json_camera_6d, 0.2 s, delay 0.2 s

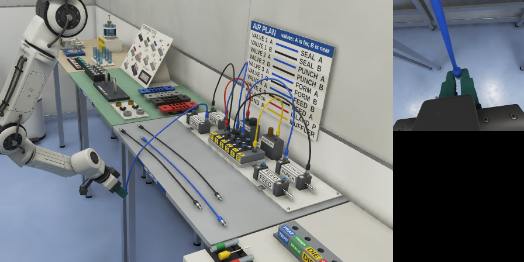R -284 235 1610, 44 59 68, 62 35 -70, 13. Base. Camera 1615, 5 -91 -42
{"arm": {"position": [-0.284, 0.235, 1.610], "rotation": [0.654, -0.727, 0.209, 0.618, 0.354, -0.702], "gripper": 0.013}, "base": [0.000, 0.000, 0.000]}

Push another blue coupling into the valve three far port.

{"arm": {"position": [-0.285, 0.182, 1.583], "rotation": [0.654, -0.727, 0.209, 0.618, 0.354, -0.702], "gripper": 0.000}, "base": [0.000, 0.000, 0.000]}
